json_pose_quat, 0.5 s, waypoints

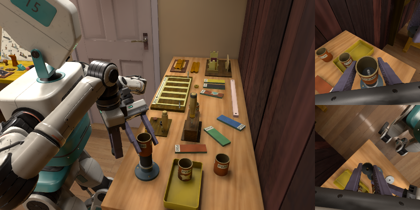R 355 -232 220, 0 0 -100, -48 88 0, 31. L 434 -134 150, 47 -61 -64, -79 -61 0, 61. Base. Camera 538 -739 705, -8 84 -53, 100 7 -4
{"right": {"position": [0.355, -0.232, 0.220], "rotation": [0.001, 0.248, -0.969, -0.001], "gripper": 0.031}, "left": {"position": [0.434, -0.134, 0.150], "rotation": [0.186, 0.814, -0.398, 0.381], "gripper": 0.061}, "base": [0.000, 0.000, 0.000]}

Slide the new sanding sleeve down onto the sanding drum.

{"right": {"gripper": 0.027}, "left": {"position": [0.423, -0.120, 0.201], "rotation": [0.186, 0.814, -0.397, 0.380]}}
